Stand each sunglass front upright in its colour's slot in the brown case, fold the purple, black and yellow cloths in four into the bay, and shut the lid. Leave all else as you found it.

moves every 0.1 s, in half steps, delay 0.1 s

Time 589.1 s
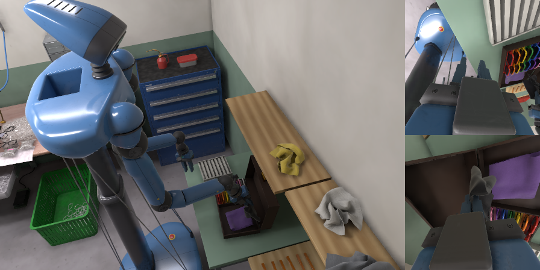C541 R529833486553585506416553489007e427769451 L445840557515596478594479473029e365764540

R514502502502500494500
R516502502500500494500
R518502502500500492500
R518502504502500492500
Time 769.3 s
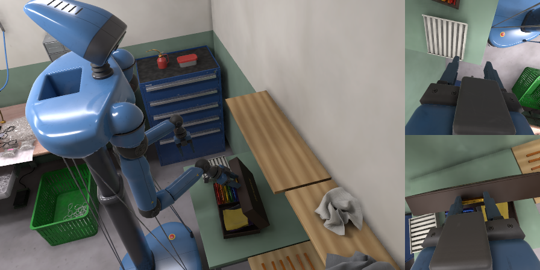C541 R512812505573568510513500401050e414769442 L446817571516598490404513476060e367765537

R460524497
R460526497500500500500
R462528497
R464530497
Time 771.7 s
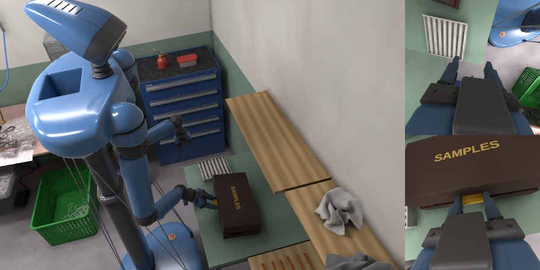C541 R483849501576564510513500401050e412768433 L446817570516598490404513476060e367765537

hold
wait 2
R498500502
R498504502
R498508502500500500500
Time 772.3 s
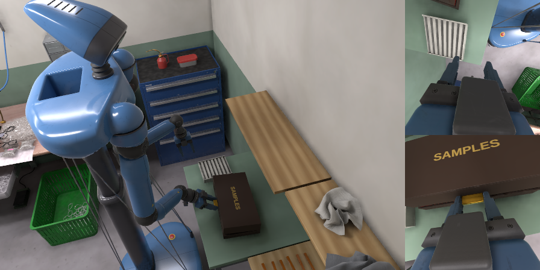C541 R483850501576564510513500401050e412768434 L446817570516598490404513476060e367765537

R496510502
R496510502
R498510502
R498510502
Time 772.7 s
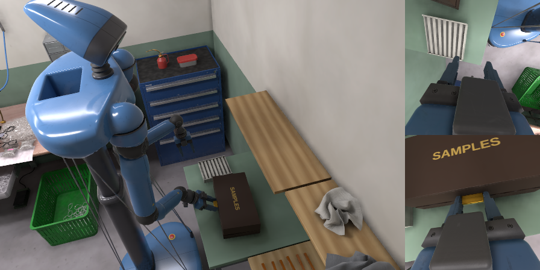C541 R483853501576564510513500401050e413768435 L446817570516598490404513476060e367765537

R498508502
R498508502
R500500500500500500500
hold
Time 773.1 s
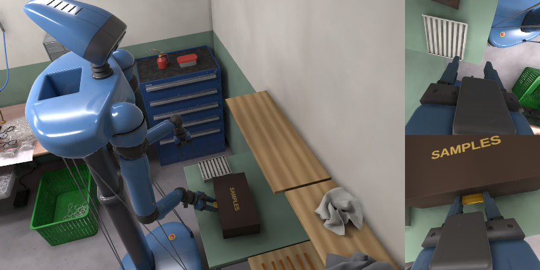C541 R483854501576564510513500401050e413768436 L446817570516598490404513476060e367765537

hold
hold
hold
hold
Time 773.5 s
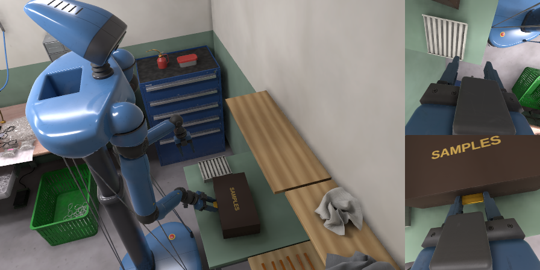C541 R483854501576564510513500401050e413768436 L446817571516598490404513476060e367765537

R498500502500500502490
hold
hold
hold
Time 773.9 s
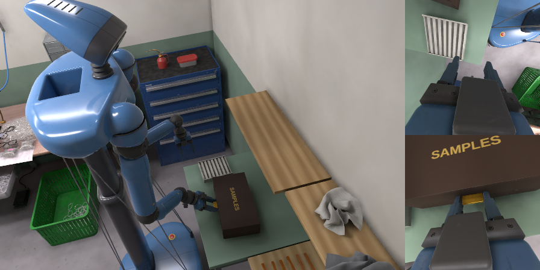C541 R483854501576564510513500401050e413768436 L446817570516598490404513476060e367765537

R498500502500500502522
hold
hold
hold
hold
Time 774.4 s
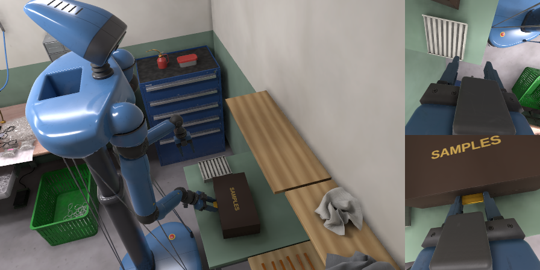C541 R483854501576564510513500401054e413768436 L446817570516598490404513476060e367765537

hold
R498498498
R492488496
R482478494500500502500
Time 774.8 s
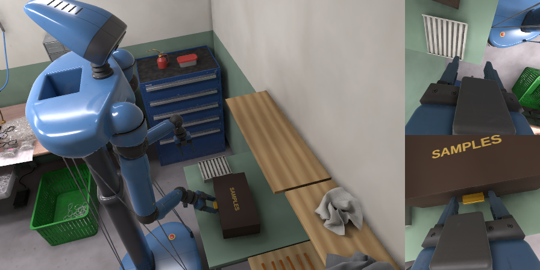C541 R482853501576565510513500401072e413768435 L446817571516598490404513476060e367765537

R478470488498500508500
R478464482498500514500
R482458478498500518500
R486456472496500518500
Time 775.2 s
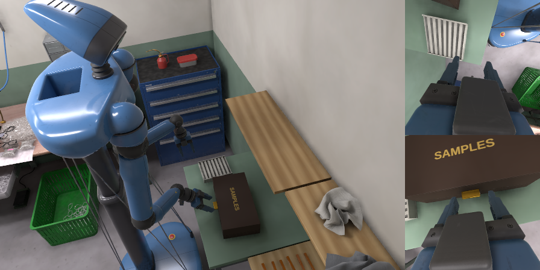C541 R477846498570570510513500401072e411767428 L446817571516598490404513476060e367765537

R489454466496500518500
R491454462498500520500
R495456456498502522500
R497460450496502522500
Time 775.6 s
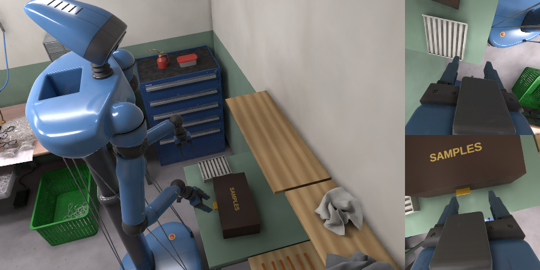C541 R475835489557582508513501401072e401763420 L446817571516598490404513476060e367765537

R497462446496500522500
R495464446496500522500
R497464446496500520500
R497466446496500520500
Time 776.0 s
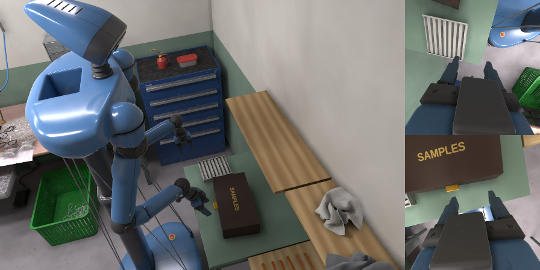C541 R474826477542591506513501401072e389761422 L446817571516598490404513476060e367765537

R499470448496500520500
R499472450496500520500
R499474454496500518500
R497478456496500516500
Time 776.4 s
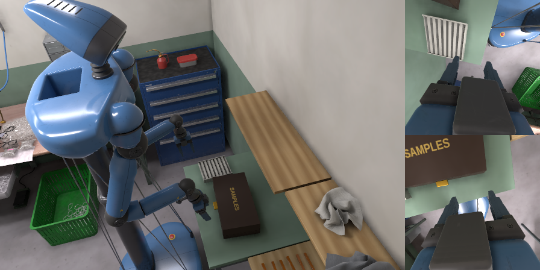C541 R473820466528596505513501401072e383761432 L446817571516598490404513476060e367765537

R499480462496500514500
R499484470496500510500
R500492482498500506500
R500498494
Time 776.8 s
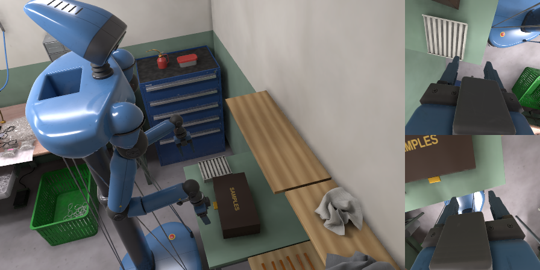C541 R473817460520598503513500401072e384762438 L446817571516598490404513476060e367765537

hold
hold
hold
hold
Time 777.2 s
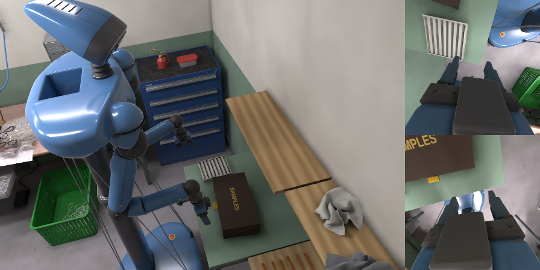C541 R473817459520598503513500401072e384762438 L446817571516598490404513476060e367765537

hold
hold
hold
hold
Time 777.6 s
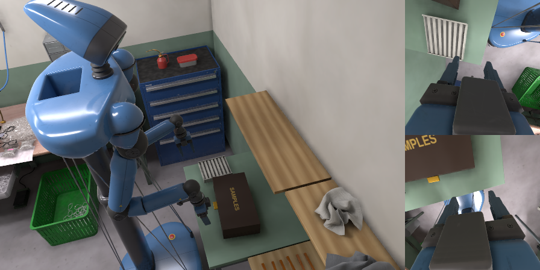C541 R473817459520598503513500401072e384762438 L446817571516598490404513476060e367765537

hold
hold
hold
hold
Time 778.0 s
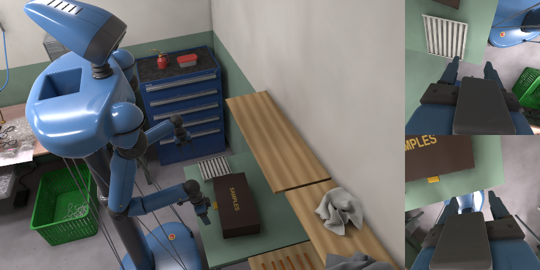C541 R473817459520598503513500401072e384762438 L446817571516598490404513476060e367765537

done
